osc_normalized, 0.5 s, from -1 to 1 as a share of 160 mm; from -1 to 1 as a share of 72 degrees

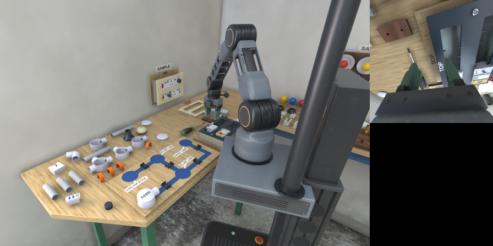R 288 -367 98, 0 0 -100, -90 44 0, 54. Base. Camera 100 751 626, 27 -84 -46, -95 -30 0

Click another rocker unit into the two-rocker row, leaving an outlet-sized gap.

[0.262, -0.740, 0.004, 0.000, 0.001, -0.106, -0.14, 0.000, 0.000, 0.000]
